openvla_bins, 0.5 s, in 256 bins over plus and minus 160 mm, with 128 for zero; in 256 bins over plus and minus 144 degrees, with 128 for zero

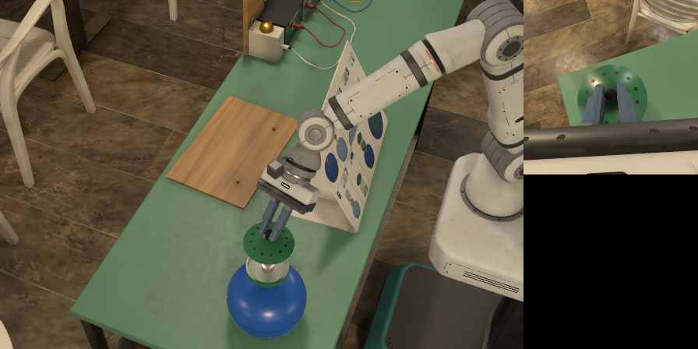R 15 112 1336, -38 88 29, -80 -47 37, 15. Base. Camera 1414, 1 -64 -76

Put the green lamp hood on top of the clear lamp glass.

128 129 129 128 128 128 19 128 128 128
